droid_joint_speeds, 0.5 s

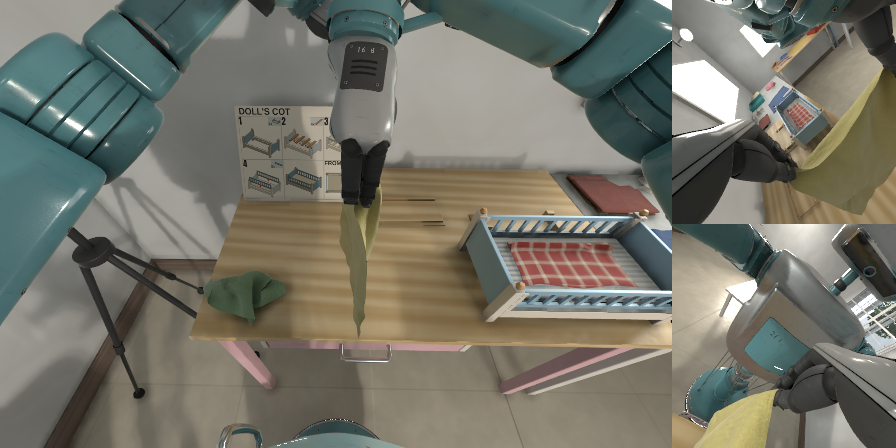R joints 106 12 -77 82 138 -108 -85, 345 -28 1224, 0 1 -100, -98 18 0, 0, tips 16 42 125, 21 51 126, 6 46 125. L joints 100 0 -58 43 97 -90 -44, 550 -28 1225, 0 0 -100, -1 100 0, 0, tips 15 -45 125, 22 -51 126, 5 -47 126. Torso joints 366. Base. Head 0 49. Camera 127 0 1419, 66 0 -75, 0 -100 0

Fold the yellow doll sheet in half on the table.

[-0.01, 0.00, -0.01, -0.04, -0.01, -0.02, -0.03, 0.99, 0.000, 0.000, 0.000, 0.000, 0.000, 0.000, 0.000, 0.000, 0.000, 0.02, -0.06, 0.00, -0.14, 0.00, -0.01, -0.08, 1.00, 0.000, 0.000, 0.000, 0.000, 0.000, 0.000, 0.000, 0.000, 0.000, 0.000, 0.036, -0.012, 0.000, 0.00, 0.00]
